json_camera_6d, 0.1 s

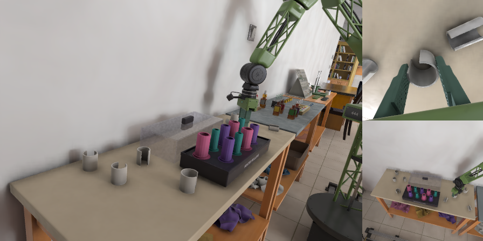R 282 27 1096, -12 95 28, -15 -30 94, 44. Base. Camera 332, 11 -95 -29
{"arm": {"position": [0.282, 0.027, 1.096], "rotation": [-0.982, -0.067, -0.176, -0.148, -0.300, 0.942], "gripper": 0.044}, "base": [0.000, 0.000, 0.000]}

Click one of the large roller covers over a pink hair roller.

{"arm": {"position": [0.282, 0.023, 1.095], "rotation": [-0.982, -0.066, -0.176, -0.148, -0.300, 0.942], "gripper": 0.034}, "base": [0.000, 0.000, 0.000]}
